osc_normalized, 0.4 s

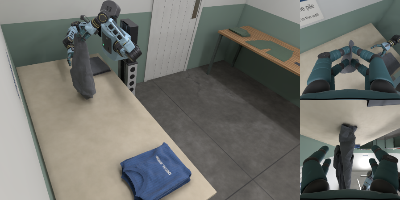R 393 -8 171, 0 88 -48, -100 0 0, 100, tips 18 -58 131, 19 58 131, -19 58 131, -19 -58 131. L 434 294 531, 60 -40 -70, -51 -86 5, 0, tips 19 9 128, 19 -6 127, -19 -8 128, -19 7 128. Base. Camera 840 1607 1148, -49 -60 -64, -83 55 12

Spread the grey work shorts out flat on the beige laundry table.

[0.000, 0.000, 0.000, 0.000, 0.000, 0.000, -0.79, 0.000, 0.000, 0.000, 0.000, 0.000, 0.000, 0.000, 0.000, 0.000, 0.000, 0.000, 0.000, 0.000, 0.000, 0.000, 0.000, 0.000, 0.000, 1.00, 0.000, 0.000, 0.000, 0.000, 0.000, 0.000, 0.000, 0.000, 0.000, 0.000, 0.000, 0.000, 0.000, 0.000, 0.000]
